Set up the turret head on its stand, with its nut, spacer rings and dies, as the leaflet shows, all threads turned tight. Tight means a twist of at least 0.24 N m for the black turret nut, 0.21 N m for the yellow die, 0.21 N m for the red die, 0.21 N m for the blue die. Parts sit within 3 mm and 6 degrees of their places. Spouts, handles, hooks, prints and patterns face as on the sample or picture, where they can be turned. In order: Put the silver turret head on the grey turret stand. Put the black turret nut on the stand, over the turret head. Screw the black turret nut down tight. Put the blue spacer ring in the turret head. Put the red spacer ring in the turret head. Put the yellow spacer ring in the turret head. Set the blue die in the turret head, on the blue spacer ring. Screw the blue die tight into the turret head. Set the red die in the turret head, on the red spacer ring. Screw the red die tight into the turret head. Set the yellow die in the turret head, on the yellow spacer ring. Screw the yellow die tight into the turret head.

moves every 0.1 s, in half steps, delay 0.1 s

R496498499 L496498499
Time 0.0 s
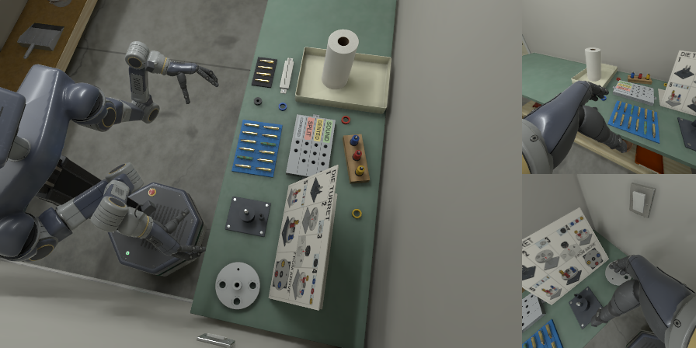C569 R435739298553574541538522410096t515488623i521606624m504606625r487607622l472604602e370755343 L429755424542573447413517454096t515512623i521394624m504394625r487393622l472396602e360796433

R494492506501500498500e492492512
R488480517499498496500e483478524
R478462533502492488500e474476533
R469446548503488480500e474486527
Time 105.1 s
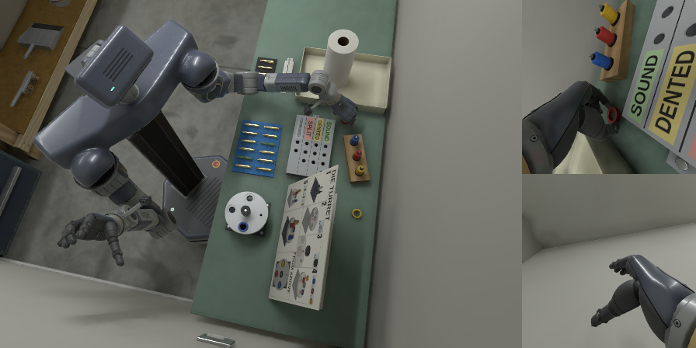C569 R401676278545450426460415534096t515488623i521606624m504606625r487607622l472604602e388801317 L565813424528594521431504572019t515477624i515430625m507457574r490460566l479461560e466790457

Lt502483496i502516496m500500497l501500497
Li502514496m500500497r500500497
Lt502482496i502515496m500500497r500500497l501499498
L498498499t502483496m500500497l500500498
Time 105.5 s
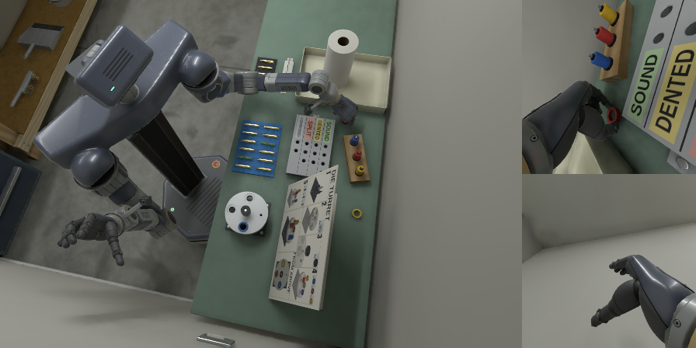C569 R402676278545450426460415534096t515488623i521606624m504606625r487607622l472604602e388801317 L565813424528594521432504573017t515476624i516432625m507456570r490460563l479460557e466790457

L498488499m500500497r500500497l500500498
L494472498500502500500t502485497i502513497m500500497r500500497l500500498
L479450487500510500500t501491498i501508498m500500497l500499498
L463436472500520500500t500493499i500506499m500500497r500499498l500499498
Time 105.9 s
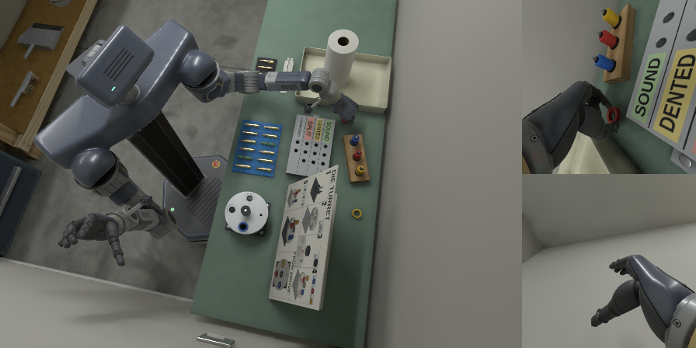C569 R402676278545450426460415534096t515488623i521606624m504606625r487607622l472604602e388801317 L564809424528594521433504574016t515475624i516432625m507456567r490460559l479460554e467790458

L448432461500526500500m500499498l500499498
L435434450500528500500t500491498i501509498m500499498r500499499e503486516
L428440444500528500500t501489497i502511497r499499499l500499499e504486514
L425444442499530502500t501488497i502513497
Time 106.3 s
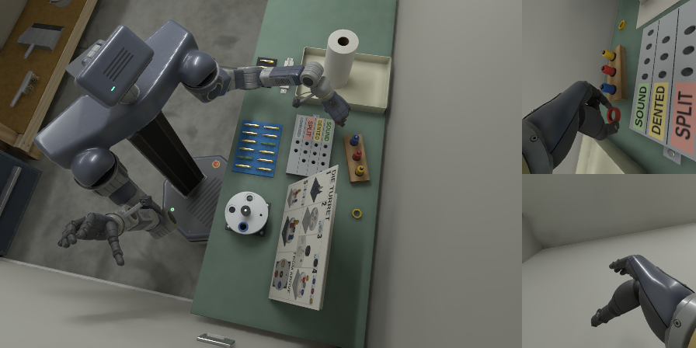C569 R402676278545450426460415534096t515488623i521606624m504606625r487607622l472604602e388801317 L553794414532594515449504586017t515475624i515431625m507455564r490459558l478459552e468787460

L423448440499530502500t501486497i502514496r500499499
L424452438500530500500t501484496i502516496r500499499
L424452438500530500500
L423452440499528502500r500499499e528478503
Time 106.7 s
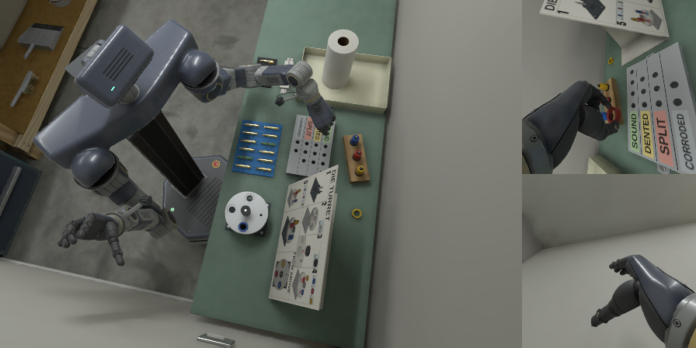C569 R402676278545450426460415534096t515488623i521606624m504606625r487607622l472604602e388801317 L536783400535594508469504595017t515475624i515432625m507455563r490458556l478458551e470785461

L423454440499528502500t501484496e534474501
L422458437499530502500e537476491
L420464437499530502500e539480486
L418472436500530500500e539482479
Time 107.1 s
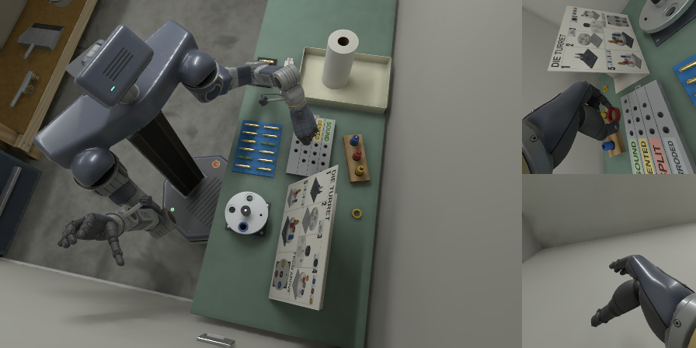C569 R402676278545450426460415534096t515488623i521606624m504606625r487607622l472604602e388801317 L520774386535594500491503600017t515475624i515432625m507455563r490457556l478458551e477780461

L417480434500530500500e539484473
L417486434499530502500t500486497i502514496e538486469
L417496434499528502500t500488497i502512497m500499499e536490462
L417504434498528499500t500490498i501510498e534494457
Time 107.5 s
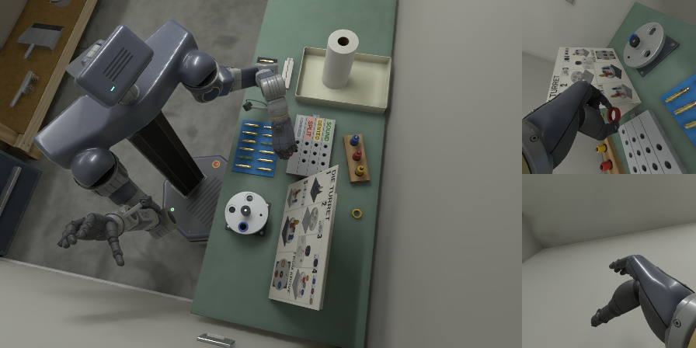C569 R402676278545450426460415534096t515488623i521606624m504606625r487607622l472604602e388801317 L502770371534594492514503599017t515475624i515432625m507455563r490457556l478458551e485776455

L417510434498530499500t500493499i501507499e529498451
L419516434500530500500i501508498e527502446
L418520436499530502500i501508498m500501501e522502442
L418522436497530501500
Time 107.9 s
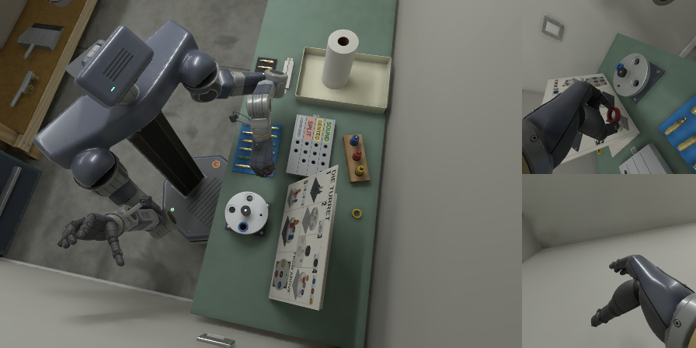C569 R402676278545450426460415534096t515488623i521606624m504606625r487607622l472604602e388801317 L484773355531594485536503593018t515476624i515432625m507454562r490457556l478458551e493775444

L418526436498528499500t501490498i501508498
L420528437500528500500t501489498i502510498
L422532437500530500500t501487497i502512497
L426536439498530499500t501485496i502514496
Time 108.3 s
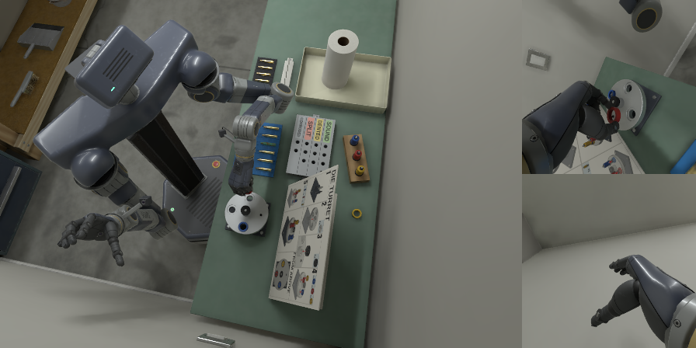C569 R402676278545450426460415534096t515488623i521606624m504606625r487607622l472604602e388801317 L466779340527594479556503583017t515476624i515432625m507455563r490457556l478458551e497776429

L435546448497526501500t501484496i502516496e492512455
L448552459499524502500t501484496m500499499e488516473
L468544476500518500500
L486532491498508499500i502516495
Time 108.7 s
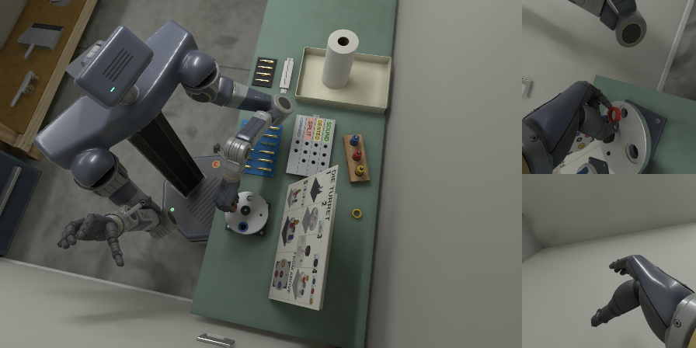C569 R401676278545450426460415534096t515488623i521606624m504606625r487607622l472604602e388801317 L453790329522594474571503570017t515475624i516432625m507455563r490457556l478458551e496778418

L496516499497502501500t501487497i501514496
Lt501492498i501509498
Lt499508502i498490503m499502512r500503510l501503508
hold
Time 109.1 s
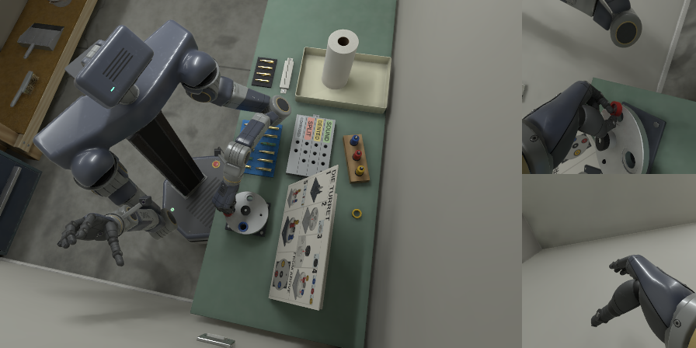C569 R401676278545450426460415534096t515488623i521606624m504606625r487607622l472604602e388801317 L452793328521594473572504569001t516465622i517442623m507455563r490457556l478458551e494781418

hold
Lm500500502
Lm500500501l500500501
hold
L500500506
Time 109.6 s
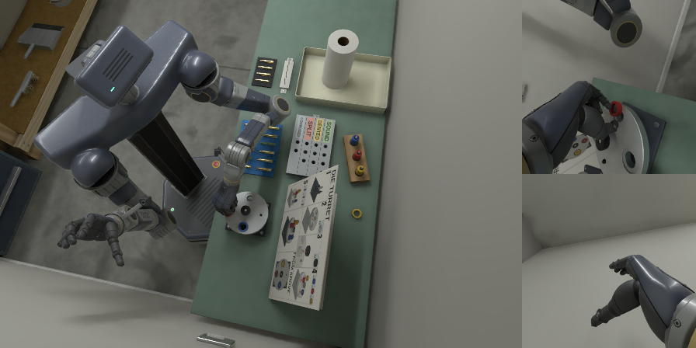C569 R401676278545450426460415534096t515488623i521606624m504606625r487607622l472604602e388801317 L452793328521594473572504569013t515473624i515433625m506457574r490460566l479461559e494781419

L502502511
L501508509
L500512506
L504510506
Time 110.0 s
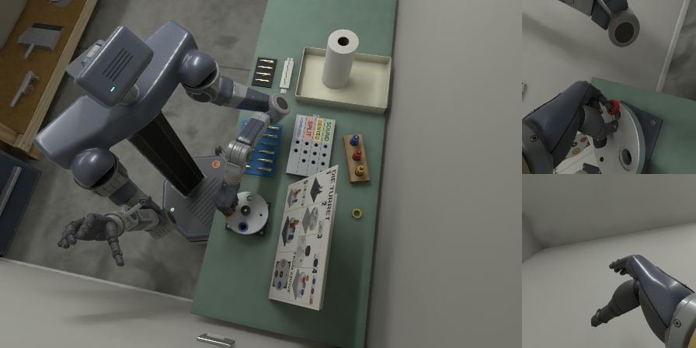C569 R401676278545450426460415534096t515488623i521606624m504606625r487607622l472604602e388801317 L453794330521594473572504569014t515473624i515433625m506457574r490460566l479461560e493782421

L508506507
L511502510
L511502510t501501501
L512502508t501502501
